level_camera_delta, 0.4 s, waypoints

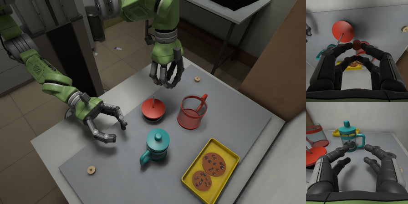R -95 514 255, 82 24 -53, -54 0 -84, 36, tips 18 -26 147, 18 26 147, -18 26 147, -18 -26 147. L 67 432 396, 14 98 -16, 76 0 65, 17, tips 19 15 146, 18 -18 146, -18 -6 145, -18 6 145. Base. Camera 600, 3 81 59, 100 -4 0

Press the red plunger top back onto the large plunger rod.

R499499500500499500499t500500500i500500500m500500500r500501500 L466498458500500500485t500492497i500514495m500511495r500489495 B500500500
